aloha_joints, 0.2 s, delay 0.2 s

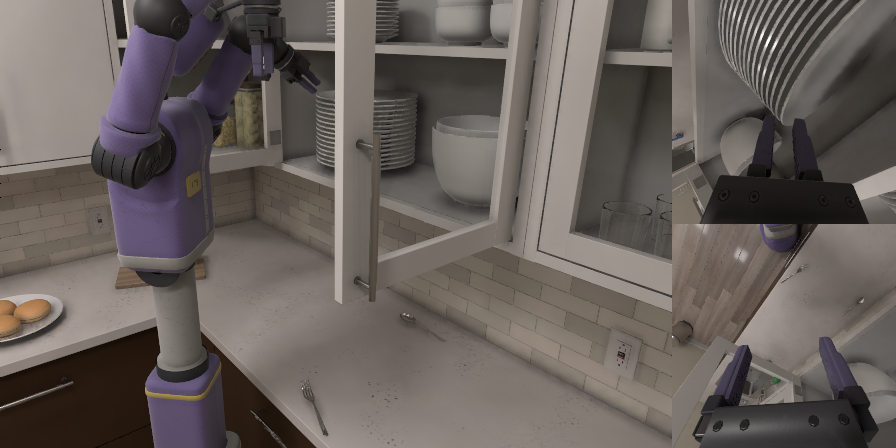R joints 160 7 -112 69 -22 109 -121, 229 2 815, 0 0 -100, 0 100 0, 68. L joints 144 -13 86 116 85 66 34, 250 434 744, 62 44 -65, 26 67 70, 17. Torso joints 810. Camera 487 -985 878, -12 93 -34, 99 12 0
[2.514, -0.231, 1.505, 2.024, 1.479, 1.144, 0.587, 0.26, 2.794, 0.126, -1.955, 1.201, -0.390, 1.895, -2.110, 1.00, 0.810]

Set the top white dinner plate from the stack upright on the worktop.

[2.440, -0.232, 1.572, 2.160, 1.772, 0.977, 0.134, 0.26, 2.795, 0.124, -1.954, 1.200, -0.388, 1.895, -2.109, 1.00, 0.810]
